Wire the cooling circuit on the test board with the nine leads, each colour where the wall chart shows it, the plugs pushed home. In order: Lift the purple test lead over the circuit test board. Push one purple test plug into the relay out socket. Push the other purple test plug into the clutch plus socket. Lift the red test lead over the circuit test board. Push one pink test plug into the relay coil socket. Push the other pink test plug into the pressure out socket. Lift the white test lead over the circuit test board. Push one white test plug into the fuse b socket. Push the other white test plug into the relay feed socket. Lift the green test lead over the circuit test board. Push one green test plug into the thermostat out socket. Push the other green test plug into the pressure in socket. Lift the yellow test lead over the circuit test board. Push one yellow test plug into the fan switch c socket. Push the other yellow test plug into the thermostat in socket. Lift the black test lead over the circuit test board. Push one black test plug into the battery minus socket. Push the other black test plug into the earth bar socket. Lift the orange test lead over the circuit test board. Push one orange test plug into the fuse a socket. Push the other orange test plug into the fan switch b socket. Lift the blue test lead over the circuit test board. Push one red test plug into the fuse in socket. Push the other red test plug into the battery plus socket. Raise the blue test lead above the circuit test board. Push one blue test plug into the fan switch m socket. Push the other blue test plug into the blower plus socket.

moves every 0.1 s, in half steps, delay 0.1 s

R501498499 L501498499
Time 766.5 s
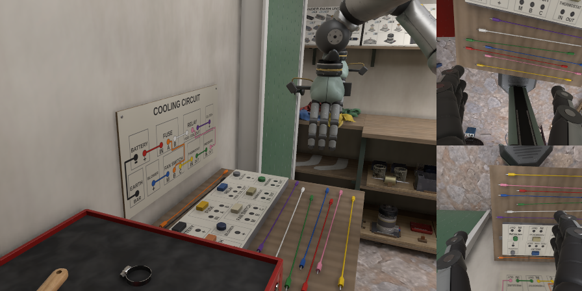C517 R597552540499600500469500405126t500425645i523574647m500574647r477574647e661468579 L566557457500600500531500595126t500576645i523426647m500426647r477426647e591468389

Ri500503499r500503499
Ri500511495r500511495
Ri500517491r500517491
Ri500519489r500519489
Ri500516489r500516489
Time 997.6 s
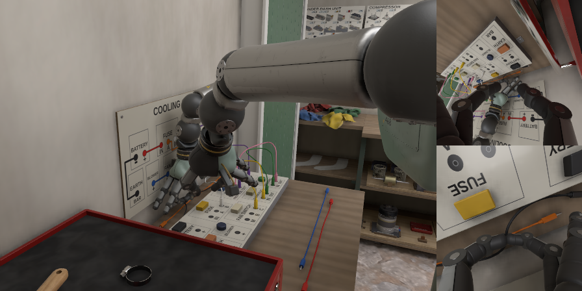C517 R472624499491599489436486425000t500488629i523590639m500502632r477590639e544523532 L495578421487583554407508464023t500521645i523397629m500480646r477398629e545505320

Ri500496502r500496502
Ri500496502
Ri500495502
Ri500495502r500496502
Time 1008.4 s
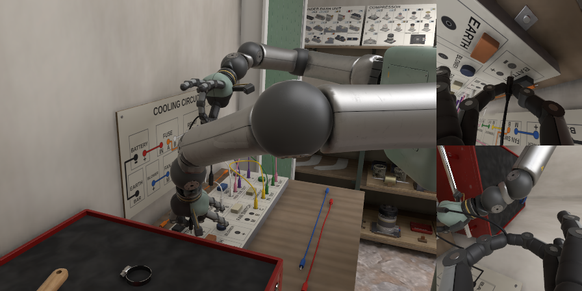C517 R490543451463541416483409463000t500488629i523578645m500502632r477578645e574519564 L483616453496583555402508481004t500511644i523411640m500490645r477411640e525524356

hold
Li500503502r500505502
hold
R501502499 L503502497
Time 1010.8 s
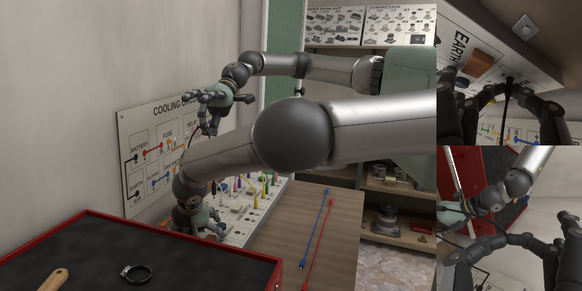C517 R491549451463541417483409463000t500488629i523578645m500502632r477578645e574522564 L483623453495582557402507481003t500511643i523418644m500490645r477422645e525530356

L503496497
L503496497
L503498497
L503500497
hold
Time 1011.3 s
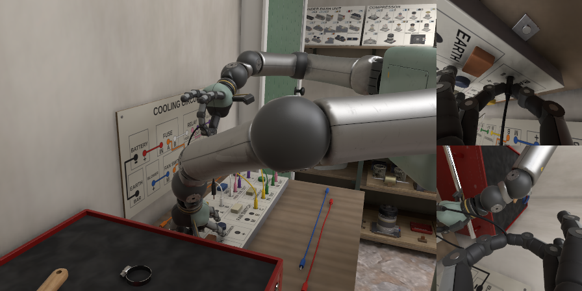C517 R490549451463541417483409463000t500488629i523578645m500502632r477578645e574522564 L483623453495582556402508481003t500511643i523418644m500490646r477422645e525529356

hold
L501500496t500482491i500501500m500529484
L501498496t500493497m500512495
Lt500501500i500499500m500501500
R504498496 L503498491i500499500m500499500
R517498494 L505490472t500501500
R528496493 L511478450500498500500m500500499
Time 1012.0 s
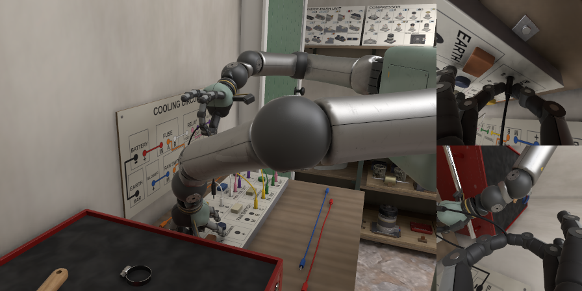C517 R491549451463541417483409463000t500488629i523578645m500502632r477578645e574522564 L483623452495582556402508481007t500513644i523417643m500488646r477422645e525529356

R522496494 L531464444500492500500t500503500i500498499m500498500r500497499e517472439
L552456445500486500500t500508500i500490493m500493500r500487493e525466430
L564452453499484499500t500507501i500489493r500485491
L567452458499482499500t500506501i500488492m500495500r500487492
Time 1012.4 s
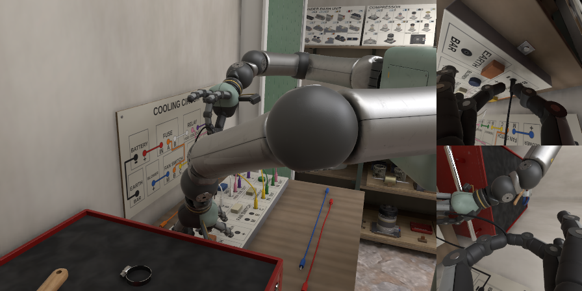C517 R494549450463541417483409463000t500488629i523578645m500502632r477578645e575523565 L489616441492583556403507475012t500515644i523415642m500486646r477418643e529523342

L570450461499480499500i500488491r500487491
L567452464499480499500m500498501r500490492
R504498498 L550452481499484499500i500494495
L530454501500490497500
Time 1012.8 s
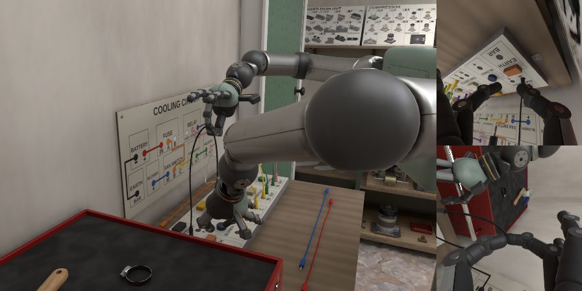C517 R494549450463541417483409463000t500488629i523578645m500502632r477578645e575523565 L504606433484583553408508461022t500521645i523400632m500481646r477401633e536518328

L509462517500494497500r500498498e495474514
L495474526
L493486519
hold
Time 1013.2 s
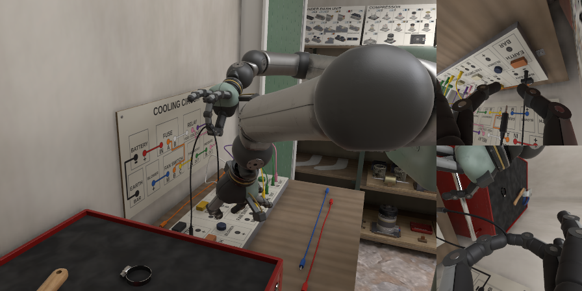C517 R494549450463541417483409463000t500488629i523578645m500502632r477578645e575522565 L507598435482583552411509456023t500521645i523397629m500480647r477398629e536513329

hold
hold
hold
hold
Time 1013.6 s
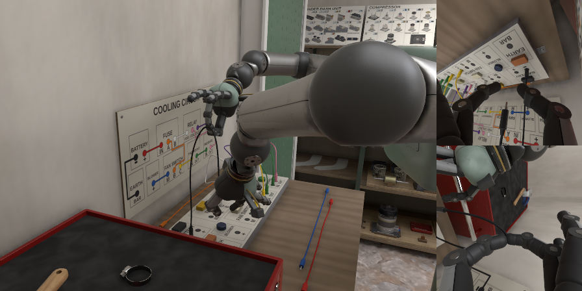C517 R494549450463541417483409463000t500488629i523578645m500502632r477578645e575522565 L506597436482583552411509456023t500521645i523397629m500480647r477398629e536513330

L502488507500488500500
L502476516500476500500
L503468520500470500500
R503498500 L502466521500468500500
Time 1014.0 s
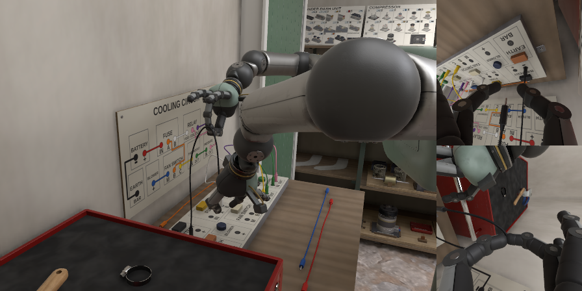C517 R494549450463541417483409463000t500488629i523578645m500502632r477578645e575522565 L506595437478583551415509448023t500521645i523397629m500480647r477398629e535511332

L496468524500470500500
L490470529500476500500
L484476526499486501500
L484484520
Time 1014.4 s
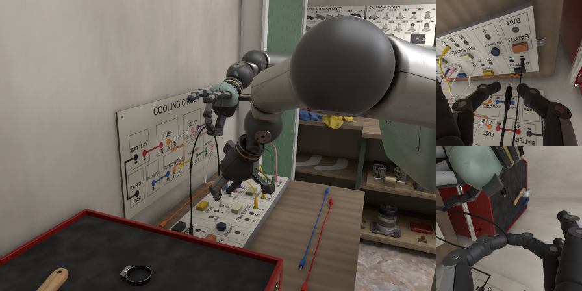C517 R494549450463541417483409463000t500488629i523578645m500502632r477578645e575522565 L504589443468583545428509431023t500521645i523397629m500480647r477398629e532506340

L492492509500500500500e496492516
hold
L503498497
hold
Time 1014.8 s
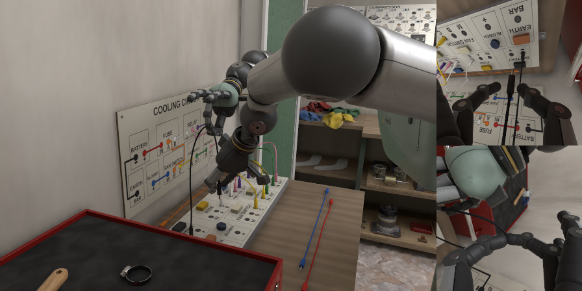C517 R494549451463541417483409463000t500488629i523578645m500502632r477578645e575522565 L502587445467584543430508429023t500521645i523397629m500480647r477398629e531504344

Lt500499500m500503499
L503498494t500496500m500506499
L504496490m500505500
Lt500496500m500504500
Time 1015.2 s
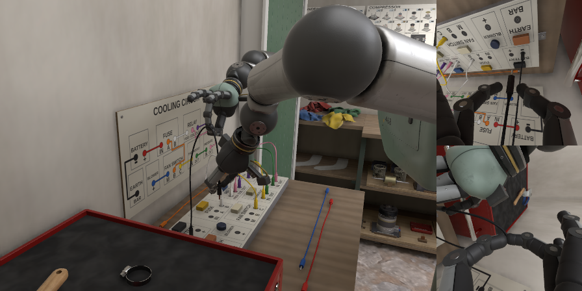C517 R494549451463541417483409463000t500488629i523578645m500502632r477578645e575522565 L502587445467584544430509430018t500519645i523397629m500483646r477398629e531504343

L503498497t500496500m500504500
L503500500t500496500m500505500
Lt500496500m500505500
L501500499t500496500m500505500
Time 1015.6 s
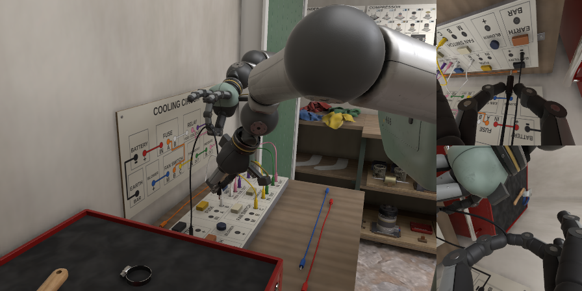C517 R494549450463541417483409463000t500488629i523578645m500502632r477578645e575522565 L502586444467584544429509430009t500515645i523397629m500488647r477398629e532504343

R503502497 L503504497t500497499m500506498
R507520496 L505520494500508500500t500488494i500503502m500520489r500503503
R513544493 L511536491500518500500t500479489i500506505m500532480r500505505
R515562490 L512552490501524501500t500476487i500506505m500535477r500506505
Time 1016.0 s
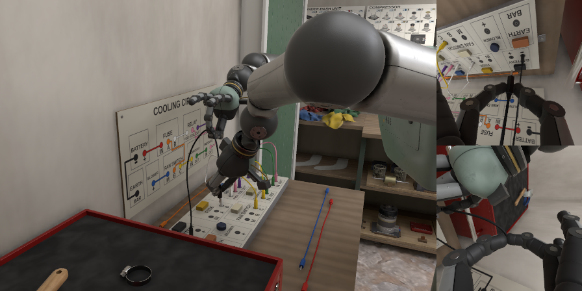C517 R495552450463541417483409463000t500488629i523578645m500502632r477578645e575523565 L503590444469584545426508433005t500513644i523399631m500491646r477399630e532506342

R515570490e499524499 L512562487501528501500i500506505r500506505
R518572490 L515566487501528501500i500506505r500506505e502542480
R517566491 L514566488501526501500i500507505r500507505
R514562494 L510562493501520501500i500507505r500507505
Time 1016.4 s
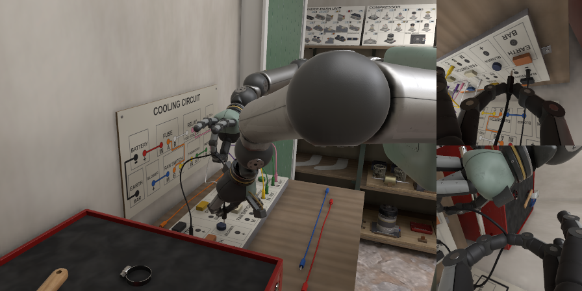C517 R498568448463541417483409463000t500488629i523578645m500502632r477578645e576529565 L506604442478583551414508449004t500512644i523406637m500491646r477406636e532515337

R510554495 L507554496501512501500
R506546497 L504544496i500504502r500504503
R503532497 L503532497i500501501
R501516499 L501516499500500500500i500501501r500501500
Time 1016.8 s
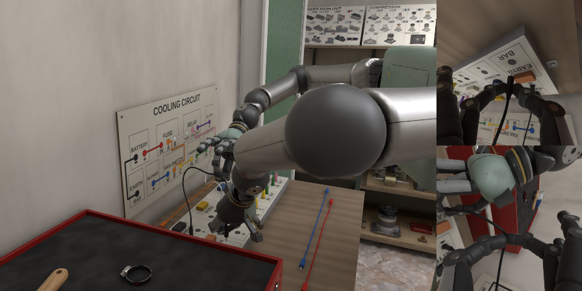C517 R499579447463541417483409463000t500488629i523578645m500502632r477578645e575534565 L507615441482583553410508456004t500512644i523413641m500491646r477412641e532523336

Li500502501r500499499
R503498500 L503498500i500500499
hold
hold
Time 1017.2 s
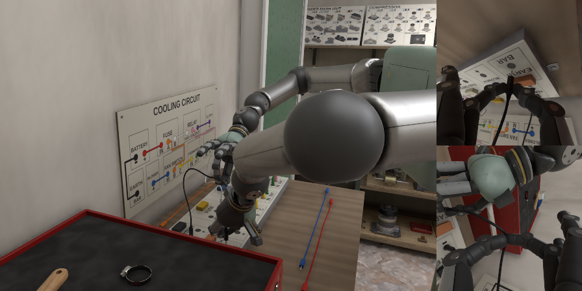C517 R499580447463541417483409463000t500488629i523578645m500502632r477578645e575535564 L507616441482583553410508456004t500512644i523417644m500491646r477416643e532524336

hold
R501504499 L504504496501500501500
R501510499 L507510496
R503510497 L504510498
R503508497 L502506504
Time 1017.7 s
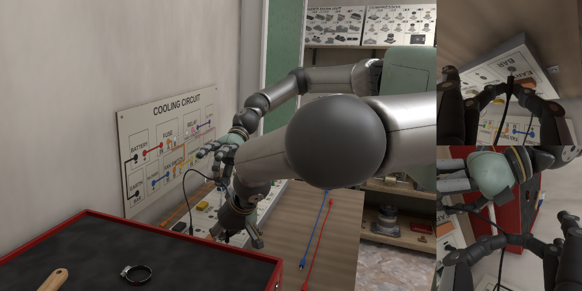C517 R499582447463541417483409463000t500488629i523578645m500502632r477578645e575536564 L507618441481583553410508456004t500512644i523417644m500491646r477416643e532525336

R503506500 L502506504
R503506500 L500506503
R503506500 L501506501
R501506499 L503506497
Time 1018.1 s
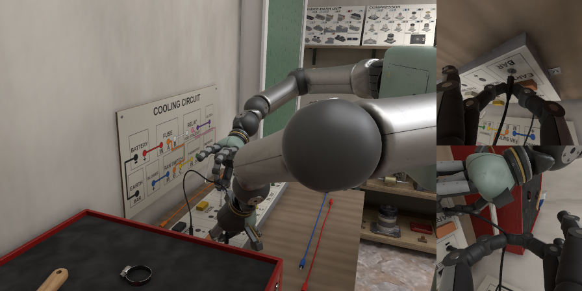C517 R499584447463541417483409463000t500488629i523578645m500502632r477578645e575537564 L507620442481582553410508456004t500512644i523417644m500491646r477416643e531527337

R501506499 L503508494
R503508497 L503510497
R501510499 L503514497e497504509
R503512500 L501518496
